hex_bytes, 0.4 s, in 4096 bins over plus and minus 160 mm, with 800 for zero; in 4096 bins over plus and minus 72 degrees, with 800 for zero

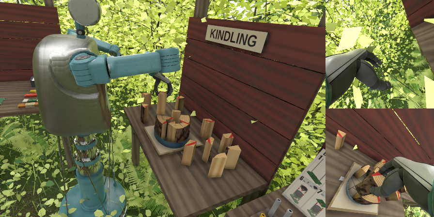R 32 409 978, 0 100 -2, 99 1 11, 42, tips 15 18 124, 21 73 125, 4 75 126. L -264 452 1448, 0 100 0, -61 0 -79, 62, tips 15 -8 124, 21 -85 126, 4 -85 126. Base. Camera 1487, 4 46 89, 100 -8 0

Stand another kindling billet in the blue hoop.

8038089E17FD7FE7FCB8F8008008008008008008008008008008008008008008005B4800800800800800800800800800800800800
